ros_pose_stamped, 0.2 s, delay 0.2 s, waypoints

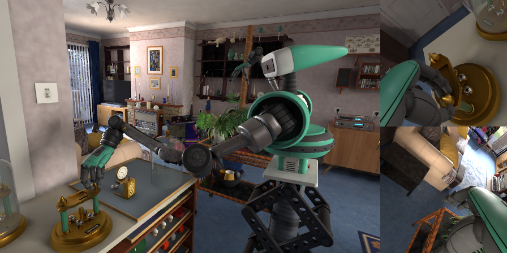R 381 -427 1322, -1 -1 -100, 100 -1 -1, 96, tips 15 -12 123, 21 106 124, 4 106 125, -13 107 122, -28 104 102. L 555 546 961, 1 0 -100, 6 -100 1, 18, tips 15 -30 124, 24 -62 125, 6 -63 126, -10 -40 66, -21 -39 59. Base. Camera -65 957 1332, 49 -84 -22, -86 -51 4
right_pose: {position: {x: 0.3807, y: -0.4270, z: 1.3219}, orientation: {x: 0.711, y: 0.703, z: -0.006, w: 0.002}}
right_gripper: {position: 0.0960}
right_thumb: {thumb_x: 0.0150, thumb_y: -0.0121, thumb_z: 0.1231}
right_index: {index_x: 0.0211, index_y: 0.1057, index_z: 0.1242}
right_middle: {middle_x: 0.0040, middle_y: 0.1063, middle_z: 0.1253}
right_ring: {ring_x: -0.0125, ring_y: 0.1067, ring_z: 0.1216}
right_little: {little_x: -0.0281, little_y: 0.1044, little_z: 0.1022}
left_pose: {position: {x: 0.5546, y: 0.5458, z: 0.9611}, orientation: {x: 0.999, y: 0.032, z: 0.006, w: 0.002}}
left_gripper: {position: 0.0181}
left_thumb: {thumb_x: 0.0148, thumb_y: -0.0296, thumb_z: 0.1243}
left_index: {index_x: 0.0239, index_y: -0.0624, index_z: 0.1252}
left_middle: {middle_x: 0.0063, middle_y: -0.0630, middle_z: 0.1256}
left_ring: {ring_x: -0.0097, ring_y: -0.0404, ring_z: 0.0660}
left_little: {little_x: -0.0213, little_y: -0.0392, little_z: 0.0594}
base: {forward: 0.0000, left: 0.0000, turn_left: 0.000}

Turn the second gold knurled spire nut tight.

right_pose: {position: {x: 0.3800, y: -0.4264, z: 1.3225}, orientation: {x: 0.716, y: 0.698, z: -0.003, w: 0.003}}
right_thumb: {thumb_x: 0.0149, thumb_y: -0.0120, thumb_z: 0.1231}
left_pose: {position: {x: 0.5535, y: 0.5462, z: 0.9614}, orientation: {x: 0.931, y: -0.365, z: 0.002, w: 0.000}}
left_gripper: {position: 0.0011}
left_thumb: {thumb_x: 0.0159, thumb_y: -0.0441, thumb_z: 0.1201}
left_index: {index_x: 0.0222, index_y: -0.0567, index_z: 0.1229}
left_middle: {middle_x: 0.0063, middle_y: -0.0579, middle_z: 0.1224}
left_ring: {ring_x: -0.0097, ring_y: -0.0404, ring_z: 0.0640}
left_little: {little_x: -0.0209, little_y: -0.0392, little_z: 0.0563}
base: {forward: 0.0005, left: -0.0004, turn_left: 0.001}
